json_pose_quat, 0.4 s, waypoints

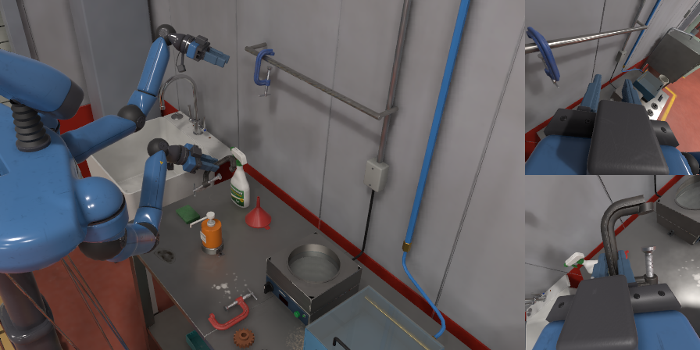R 627 150 393, 83 -22 -51, -41 -86 -30, 21. L 753 255 728, 58 -75 -31, -76 -64 12, 40. Camera -171 -1164 1437, 50 64 -58, 79 -61 1
{"right": {"position": [0.627, 0.150, 0.393], "rotation": [0.025, -0.827, 0.264, -0.495], "gripper": 0.021}, "left": {"position": [0.753, 0.255, 0.728], "rotation": [0.291, 0.749, -0.311, 0.508], "gripper": 0.040}}

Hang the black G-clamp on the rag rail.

{"right": {"position": [0.637, 0.122, 0.455], "rotation": [0.112, -0.748, 0.140, -0.639], "gripper": 0.000}, "left": {"position": [0.682, 0.205, 0.669], "rotation": [0.356, 0.669, -0.375, 0.533]}}
